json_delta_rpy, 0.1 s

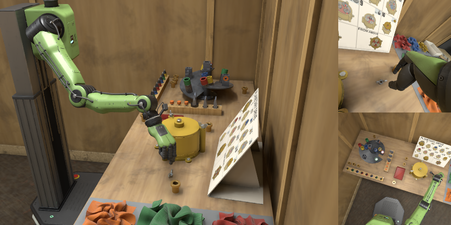R 629 -468 89, 0 0 -100, 67 -74 0, 15, tips 15 26 125, 15 68 126, 6 44 74, -10 40 66. Base. Camera 766 -1490 782, -11 89 -44, 99 11 -2

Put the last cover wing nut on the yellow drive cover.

{"arm": {"position": {"x": 1.0, "y": 0.9, "z": -7.1}, "rotation": {"roll": 0.0, "pitch": 0.1, "yaw": 1.0}, "grip": 0.15}}
